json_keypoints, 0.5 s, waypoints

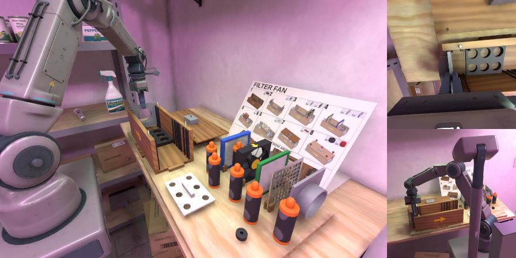R 432 388 161, 0 0 -100, -4 -100 0, 5. Base. Camera 210 -458 416, 46 78 -42, 85 -53 -4
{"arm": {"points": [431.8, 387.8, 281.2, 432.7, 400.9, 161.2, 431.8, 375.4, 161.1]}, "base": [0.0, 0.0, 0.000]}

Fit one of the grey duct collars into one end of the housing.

{"arm": {"points": [431.6, 387.9, 264.4, 432.4, 398.3, 144.4, 431.6, 378.3, 144.4]}}
